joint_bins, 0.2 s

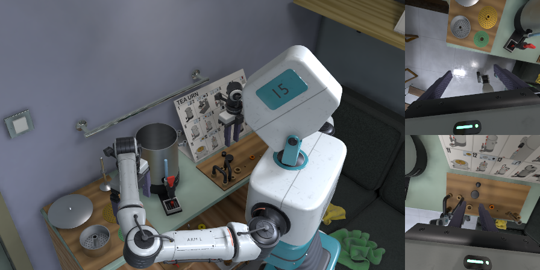R joints 89 70 -93 107 -92 86 -124, 425 -360 147, 0 0 -100, -32 -95 0, 39. L joints 104 46 -87 94 -79 102 -130, 478 240 291, 0 0 -100, 0 -100 0, 128. Torso joints 365. Base. Camera -160 923 1384, 37 -66 -65, -86 -51 1

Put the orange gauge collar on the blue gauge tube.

114 155 122 137 119 110 106 77 128 128 128 128 128 128 128 255 128 128 128 128
